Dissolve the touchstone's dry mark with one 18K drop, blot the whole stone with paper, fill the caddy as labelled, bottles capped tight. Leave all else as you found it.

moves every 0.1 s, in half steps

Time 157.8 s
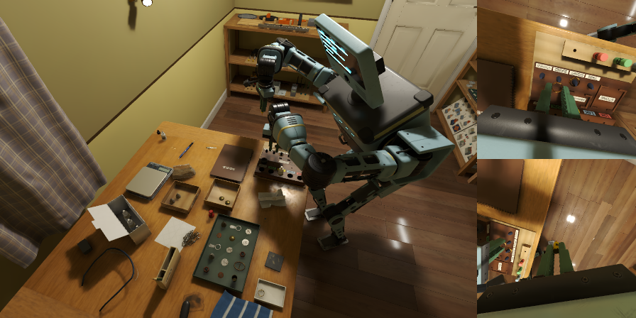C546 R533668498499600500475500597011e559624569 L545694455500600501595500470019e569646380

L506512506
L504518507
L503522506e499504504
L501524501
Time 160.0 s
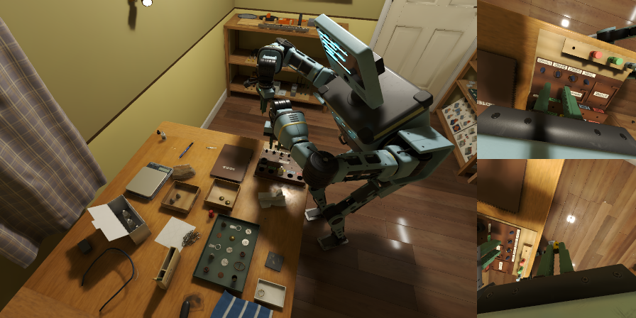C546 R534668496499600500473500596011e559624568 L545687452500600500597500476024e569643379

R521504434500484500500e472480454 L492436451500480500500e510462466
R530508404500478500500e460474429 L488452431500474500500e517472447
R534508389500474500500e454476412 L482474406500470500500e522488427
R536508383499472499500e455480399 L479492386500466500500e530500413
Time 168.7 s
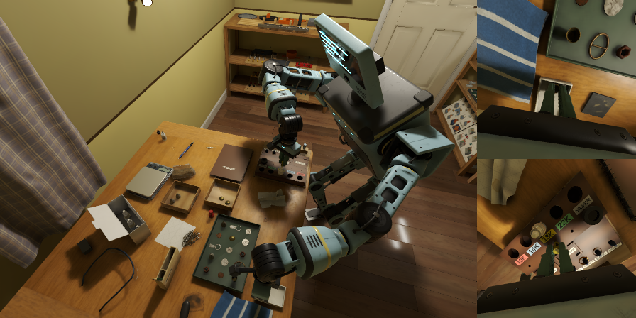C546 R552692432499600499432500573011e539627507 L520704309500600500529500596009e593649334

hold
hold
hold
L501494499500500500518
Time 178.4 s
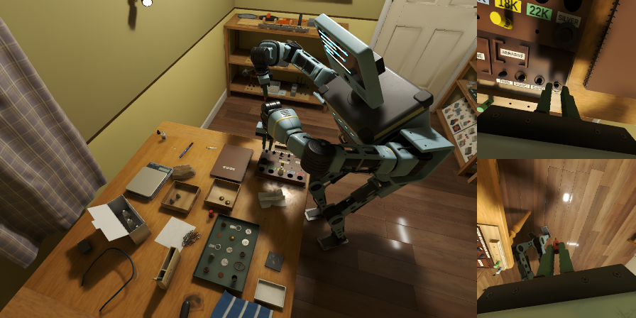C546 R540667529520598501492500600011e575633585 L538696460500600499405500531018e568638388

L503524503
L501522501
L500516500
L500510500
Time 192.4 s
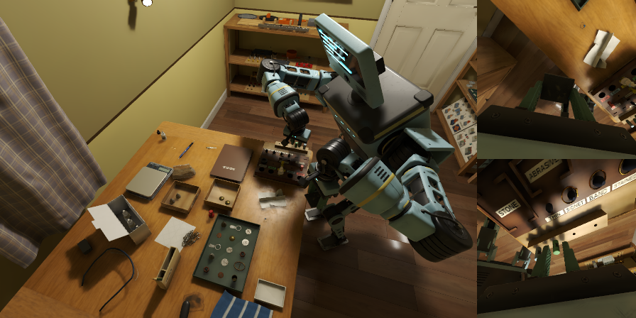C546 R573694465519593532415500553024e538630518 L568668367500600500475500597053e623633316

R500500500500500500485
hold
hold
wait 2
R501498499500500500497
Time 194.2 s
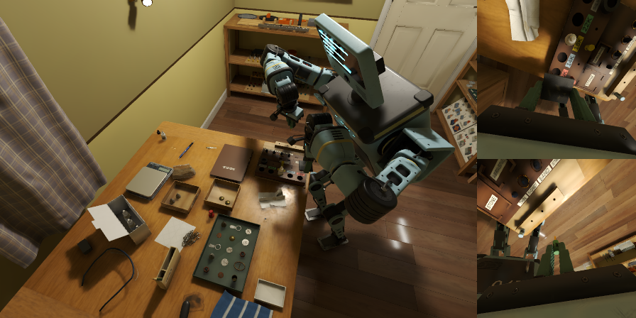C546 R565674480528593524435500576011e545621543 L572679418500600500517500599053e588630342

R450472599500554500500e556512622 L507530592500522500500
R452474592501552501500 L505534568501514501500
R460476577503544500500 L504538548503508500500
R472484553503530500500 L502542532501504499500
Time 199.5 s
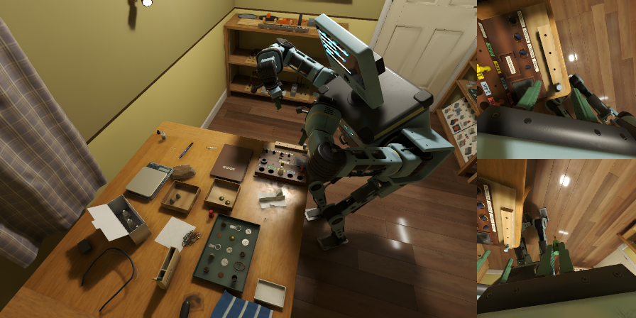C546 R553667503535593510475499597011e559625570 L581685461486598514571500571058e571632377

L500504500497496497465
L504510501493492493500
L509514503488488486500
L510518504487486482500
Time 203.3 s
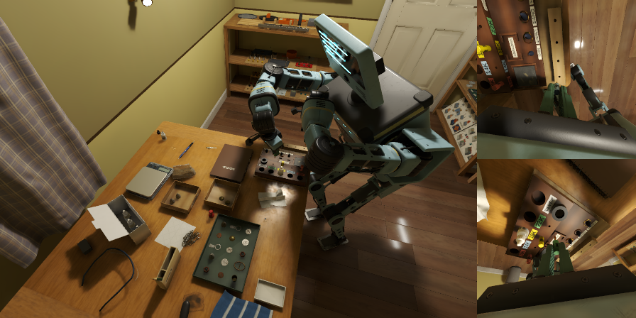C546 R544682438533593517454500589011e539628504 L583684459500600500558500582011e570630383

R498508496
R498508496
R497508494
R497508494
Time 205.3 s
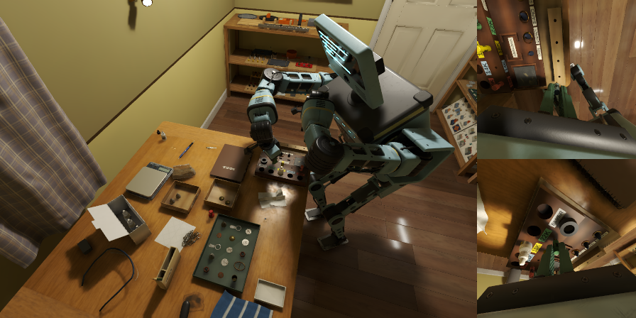C546 R543691435533593517454500589011e539632500 L583684459500600500558500582011e570630383

hold
hold
hold
R500500500500500500508
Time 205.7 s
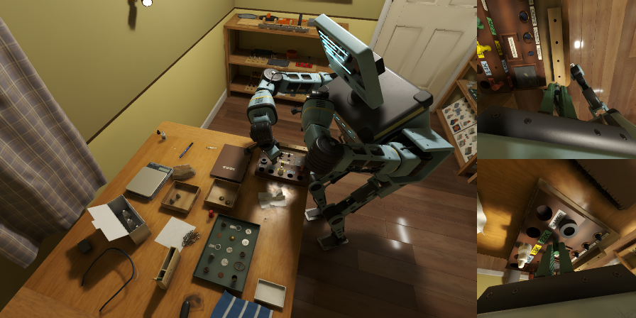C546 R542692435533593517454500589011e539633501 L583684459500600500558500582011e570630383

hold
hold
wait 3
R500496500
R500486500
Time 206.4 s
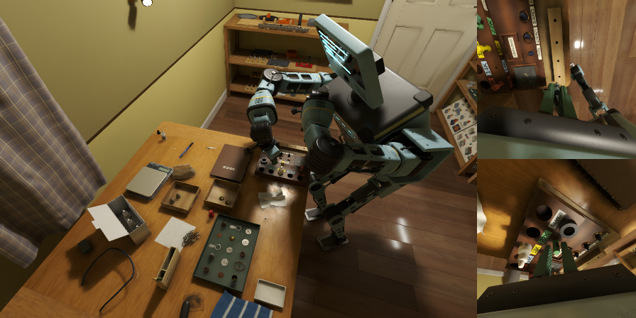C546 R542692435533593517454500589019e539633501 L583684459500600500558500582011e570630383

R500474503499500501500
R497460509499502504500
R496454527497504506500 L497500494500498500500
R493456554496506510500e502458568 L491498486500496500500
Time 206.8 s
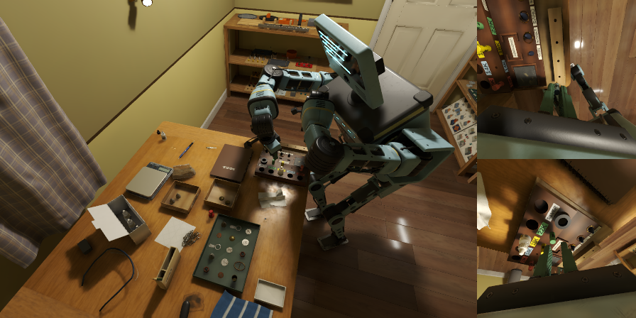C546 R542684438530594515455500590019e539628504 L583684459500600500557500582011e570630382

R487460581495510514500 L479496472500492500500
R484466601493512516500 L468490453499486501500
R485472612493510516500 L459486439499482501500
R485472615493510516500e529480629 L456480433500482500500
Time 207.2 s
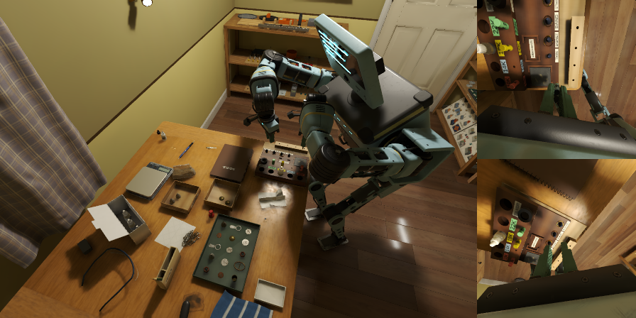C546 R539677458520598508462500593019e541622529 L577682450500600499550501587011e572630372

R483472616495512517500 L454480432500480500500
R483472616495512517500 L454486432499480501500
R483472614495510517500 L459498439499484501500
R483472611496510516500 L466512449499486501500e520502456
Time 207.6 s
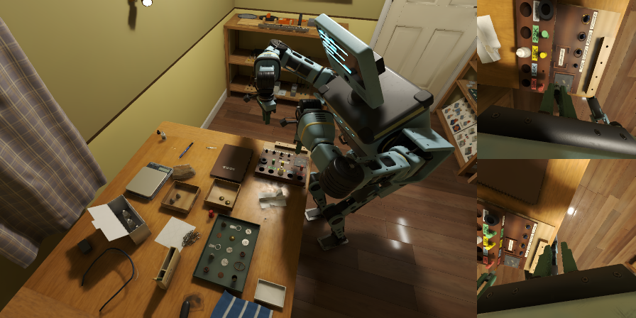C546 R536672480509600503470500595019e551621556 L568679437499600499538501592011e577630359

R487478592496508513500 L475524462499488501500e513508471
R492486561499506510500 L482528475499492501500
R495492534 L487528482
R496496513 L491520486500498500500
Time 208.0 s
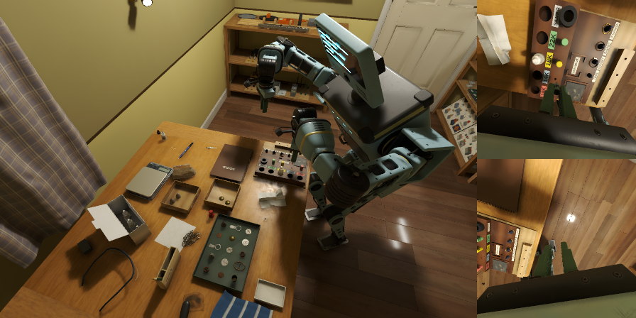C546 R534668498500600500475500597019e559623569 L563684429499600499531502595011e579633354

R500498503500500500500 L496512493500498500500
R500500500
L500500500
hold
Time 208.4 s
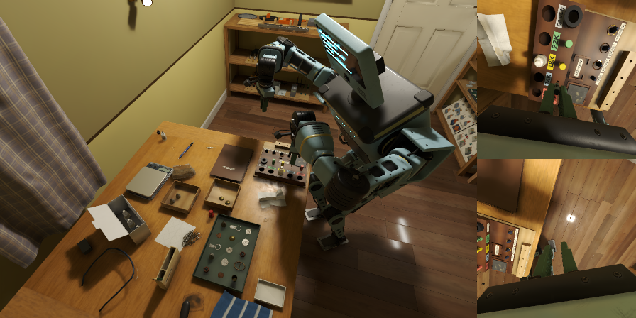C546 R534667498500600500475500597019e560623569 L562686429499600499530502595011e579634353

hold
L501502501
L503506503
L503508503
L504508501
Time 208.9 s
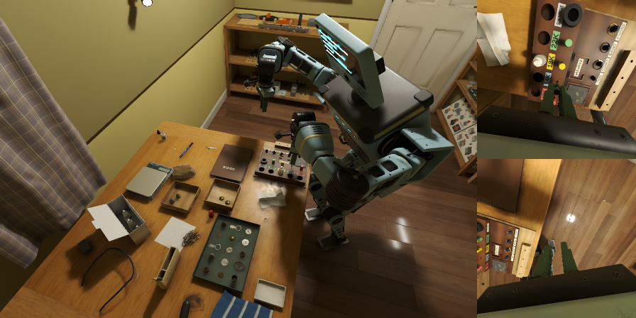C546 R534667498500600500475500597019e560623569 L562687429498600499530502595011e579634353

L504508501
L501508501
L501508501
L500508500
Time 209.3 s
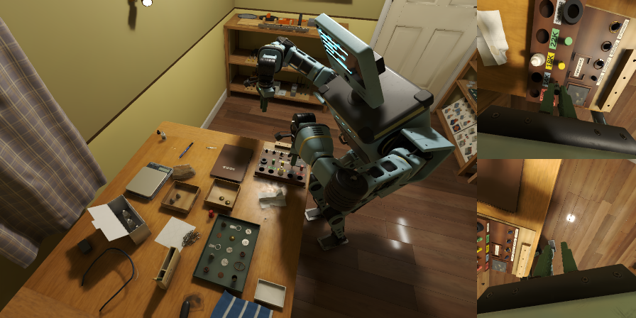C546 R534667498500600500475500597019e560623569 L563689429499600499531502595011e579636353

L500510500
L500510500
L500510500
L500510500
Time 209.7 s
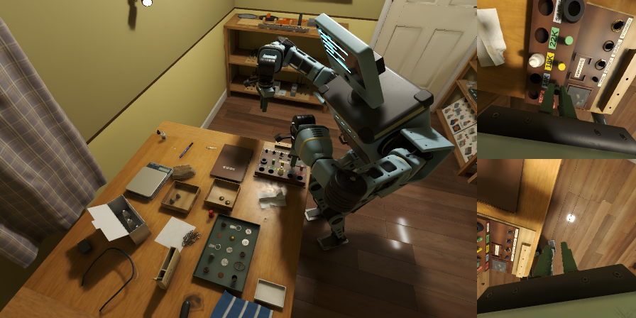C546 R534667498500600500475500597019e560623569 L563691429498600499531502595011e579637353

L500512500
L500512500
L500508500
hold
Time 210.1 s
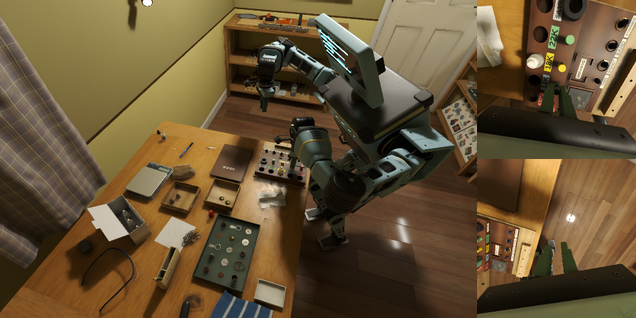C546 R534667498500600500475500597019e560623569 L563693429499600499531502595011e579638353

hold
L499500501500500500508
hold
L500500500
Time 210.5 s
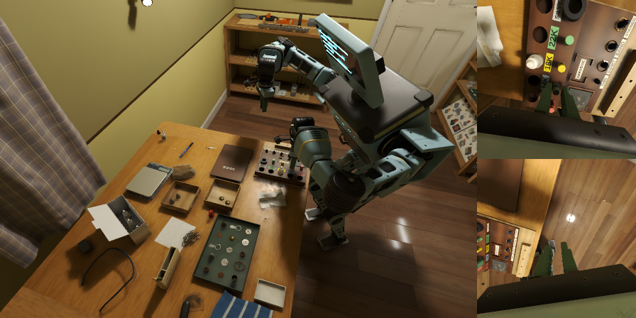C546 R534667498500600500475500597019e560623569 L563693429499600499531502595019e579638353

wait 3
L500498500
L500492500
L499482499
L500468494500496500500
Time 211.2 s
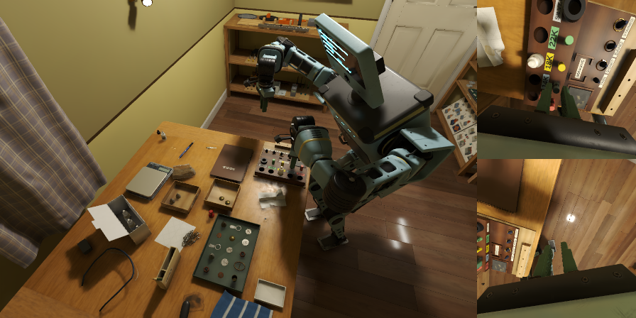C546 R534667498500600500475500597019e560623569 L563691429498600499531502595019e579637353

L501456487500494500500
L505454466500488500500e522472471
L505458439501480499500e538474448
L506462412501476499500
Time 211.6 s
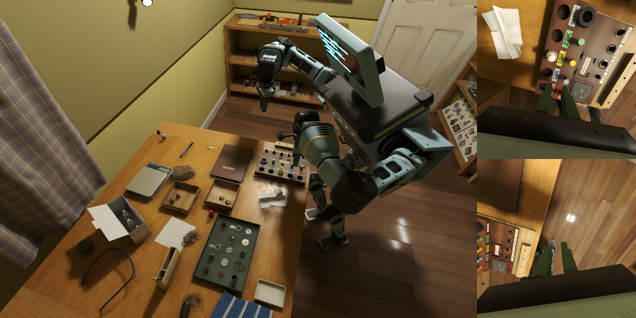C546 R534667498500600500475500597019e560623569 L563682422499600499521501598019e584632347

L510468394501474499500
L511470387500472500500
L511472384500470500500
L510470382500470500500e590500431
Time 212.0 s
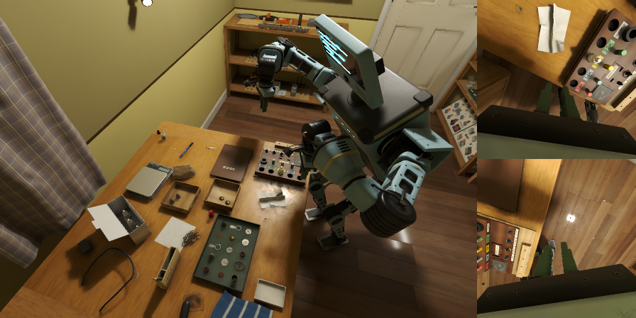C546 R534667498500600500475500597019e560624569 L565675398499600500501500600019e600632329

L510472385500472497500e590498440
L510474388500472497500e584500452
L509476398500474500500
L506480423500480500500
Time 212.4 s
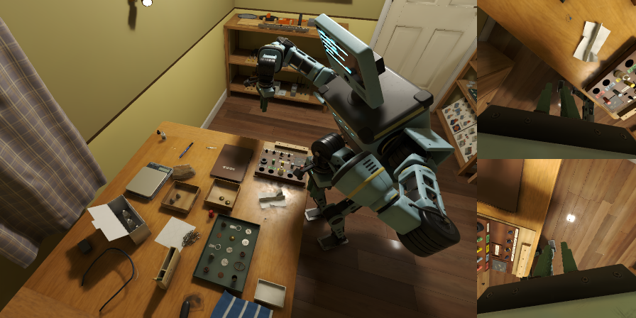C546 R534667498500600500475500597019e560623569 L567669374499600501480499598019e619632318

L504488452499488499500
L499494477
L500498492
hold
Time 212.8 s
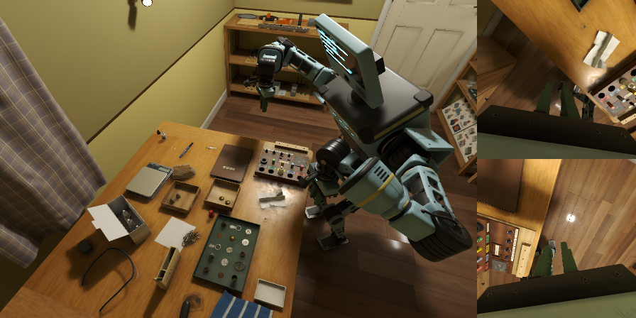C546 R534667498500600500475500597019e560623569 L567667367500600500475500597019e623633316

hold
hold
B499496503
B497488509
B495480515
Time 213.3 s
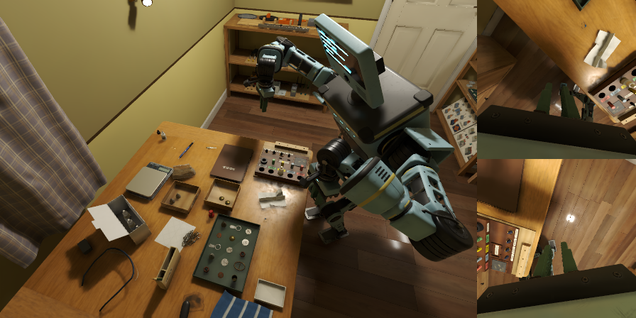C546 R533667498500600500474500597019e558623570 L568668368500600500474500596019e625633318

L500498506 B494474519
B494470522
R500500500 B494469523
B494471522
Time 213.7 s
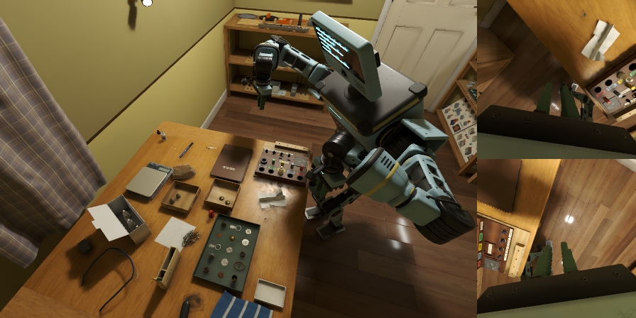C546 R531667503500600500468500595019e551623576 L574667376500600500468500595019e633633329

B494476518
B495483513
B498491507
B500497503
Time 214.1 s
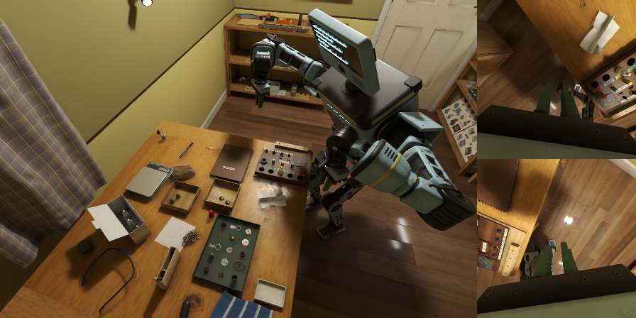C546 R529667507500600500464500593019e546623580 L577667381500600500464500593019e638633336

B501497504
B501493510
B501488516
B501484521
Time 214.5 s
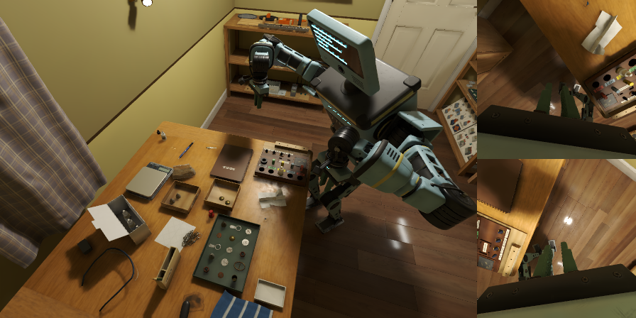C546 R527667505500600500462500593019e542623579 L579667380500600500462500592019e641633338

B501480525
B502477530
B502474534
B503471538
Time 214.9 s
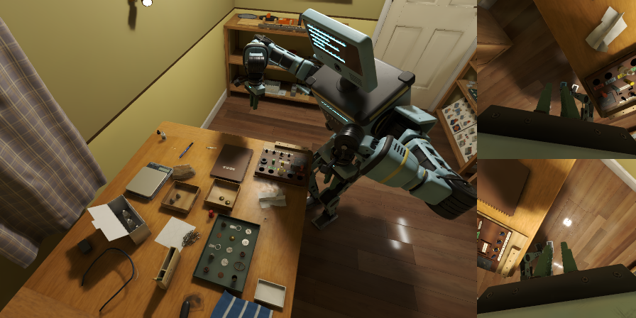C546 R521667503500600500453500589019e530623578 L584667383500600500453500588019e650633346

B503468542
B504466545
B504465547
B504463549
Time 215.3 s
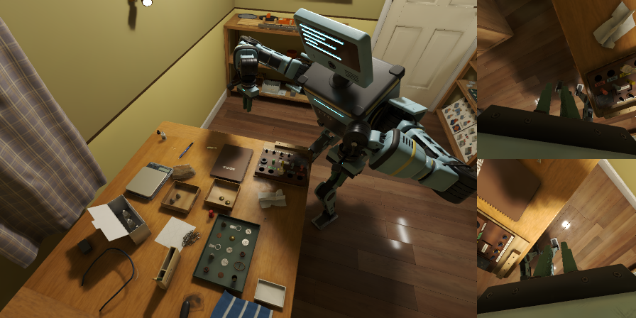C546 R514667498500600500444500583019e511623573 L590667387500600500443500582019e661633360

B504462550
B504462551
B504463550
B504462551
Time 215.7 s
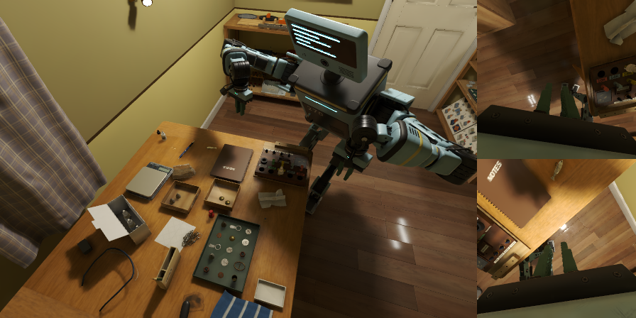C546 R504667490500600500430500572019e491623564 L598667393500600500430500572019e672633376

B504463549
B504464548
B504466545
B504467543
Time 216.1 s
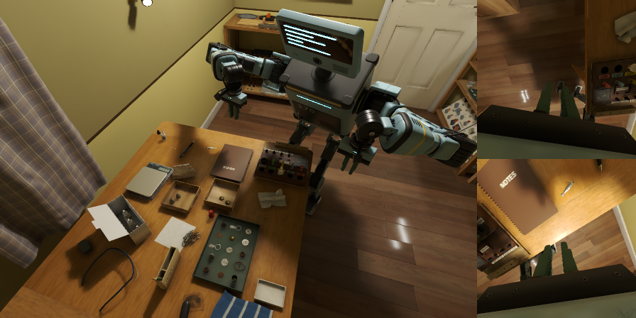C546 R497667482500600500421500561019e474623554 L604667399500600500421500561019e679633393

B503470540
B502473536
B502476532
B502479528
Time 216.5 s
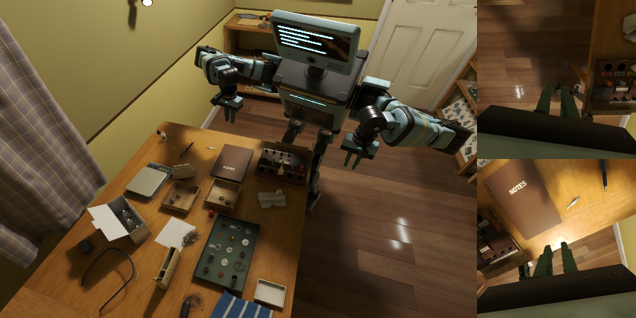C546 R493667475500600500414500552019e462623544 L608667405500600500414500552019e684633408

B502483522
B501487517
B501491512
B500495507
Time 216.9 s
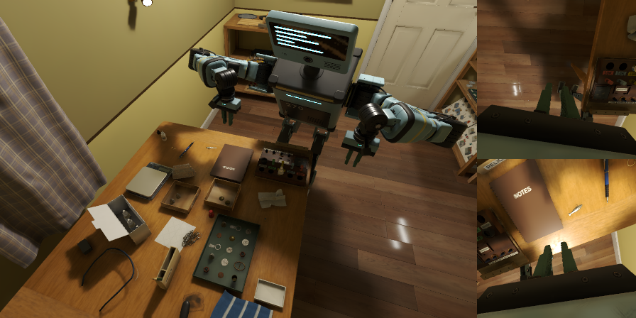C546 R491667471500600500412500547019e456623538 L610667408500600500412500547019e685633415

hold
hold
hold
hold
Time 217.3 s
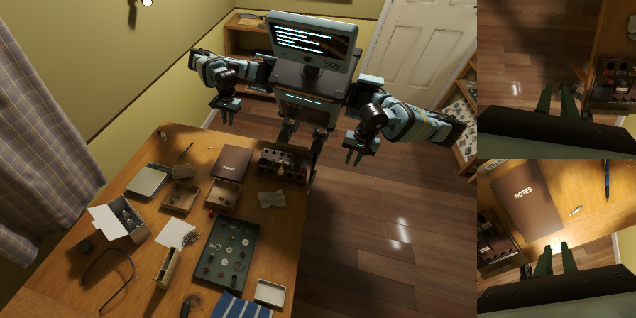C546 R491667471500600500411500547019e455623538 L610667408500600500411500546019e685633415

hold
R483502503500506500505
R463506507500512500500
R434514512500522500500
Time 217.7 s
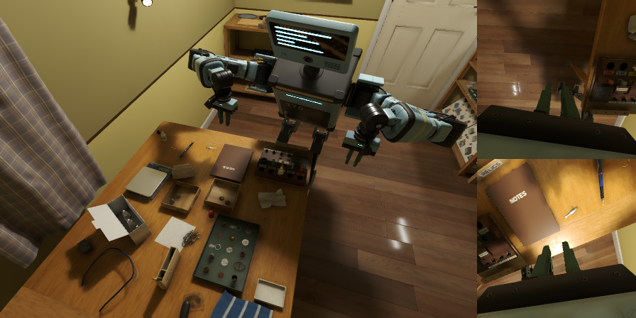C546 R485668472500600500415500552024e455625540 L610667408500600500411500546019e685633415

R407518517500532500500
R392520521500538500500
R386522521500540500500e496524545
R386522521500540500500e498518540
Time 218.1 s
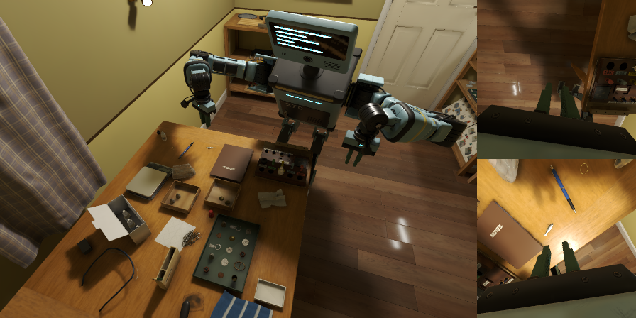C546 R462673476501600500433500574024e453631550 L610667408500600500411500546019e685633415

R386520521499540501500e499514530
R386520521500540503500e499514521
R383522522500540503500e499512510
R385522520501540501500e500506503
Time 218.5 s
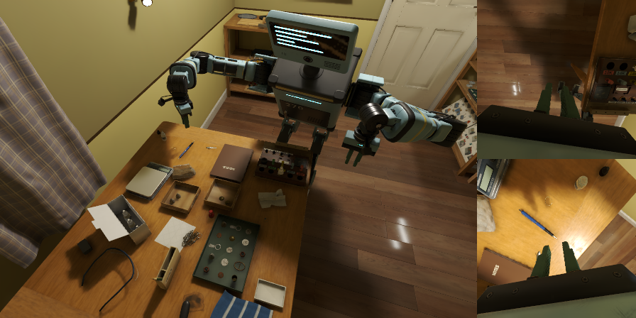C546 R437678481500600500458500591024e453634555 L610668408500600500411500546019e685633415

R385522520500540500500
R386520519499540501500
R387522520500540503500
R399520517500538503500
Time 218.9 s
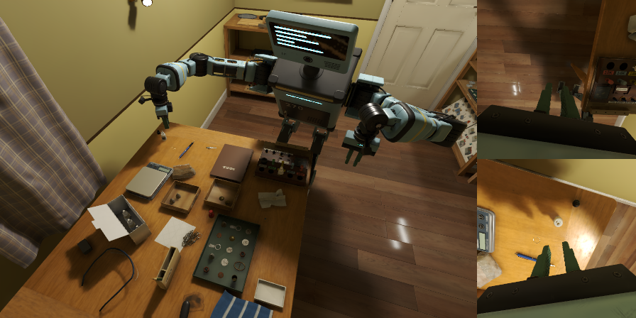C546 R416682486501600500483500599024e453635551 L610667408500600500411500546019e685633415

R415520514500534503500
R446516507499524501500
R473512502499514501500
R490506499
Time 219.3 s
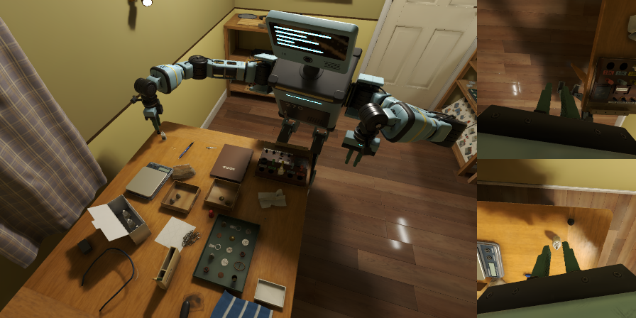C546 R403686488501600500503500600024e452636546 L610667408500600500411500546019e685633415

hold
hold
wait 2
R507504498
R514510497
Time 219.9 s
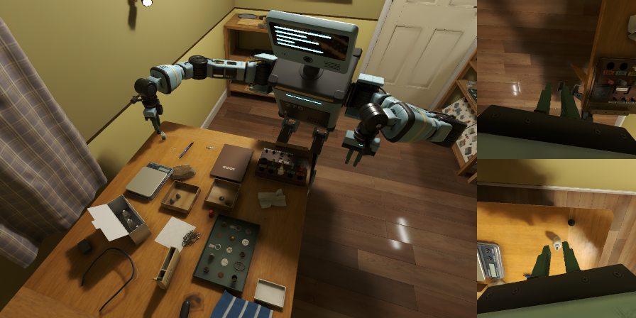C546 R403686488500600500503500600024e452636546 L610667408500600500411500546019e685633415

R520518497
R520524497e502502513
R513528498
R504528498
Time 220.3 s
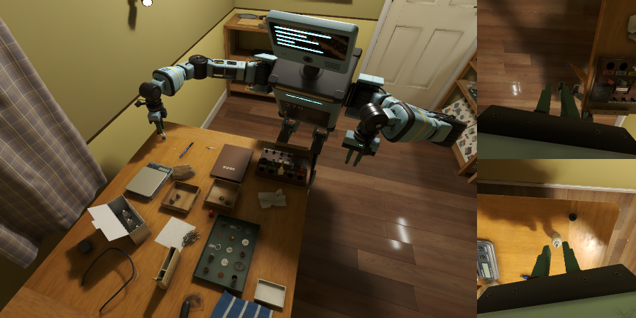C546 R407691487500600500502500600024e452637549 L610667408500600500411500546019e685633415

R500526500
R500516500
R501508501
hold
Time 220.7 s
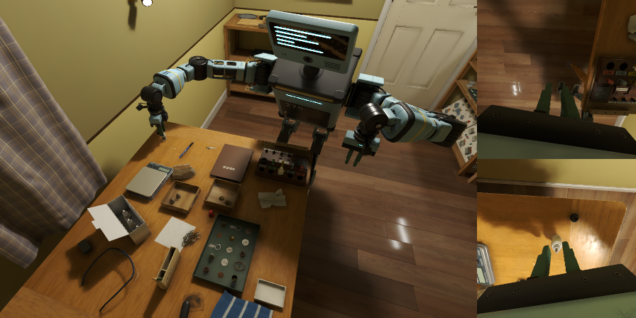C546 R407695487500600500503500600024e452639549 L610667408500600500411500546019e685633415

hold
R499500499
hold
R500500500500502500484 L500498500499500501519
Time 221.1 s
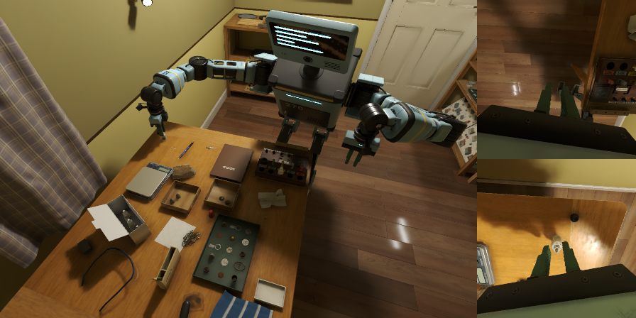C546 R407695487500600500503500600024e452639549 L610667408500600500411500546021e685633415

L494490500494504503500
R500500500500500500500 L484480502487508507500
L456472503478514515500
L428468503465520522500
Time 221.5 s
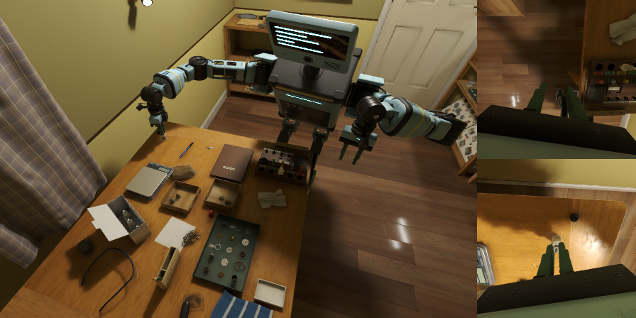C546 R407695487500600500503500600010e452639549 L604663409491599488415499553038e684631415

R499498501 L400476504458524529500
R500492500 L377488508457526534500e450490480
R503478497500498500500 L370492512457526537500
R507462496500494500500 L367492518457528539500
